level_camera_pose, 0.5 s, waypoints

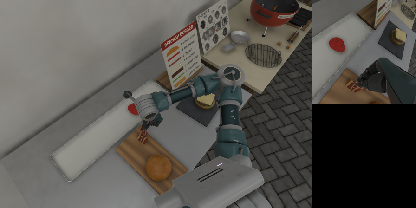R -23 762 393, -29 92 -25, 57 38 73, 0, tips 15 42 126, 24 50 126, 7 50 127, -10 42 56, -22 42 51. Base. Camera 878, 3 83 56, 100 -4 0
R494691348471592475557538573000t500500500i500500500m500500500r500500500l500500500 B500500500

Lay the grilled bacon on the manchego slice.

R495681349473594481556531577000t501516495i498493498m498491495r499502499l501499500
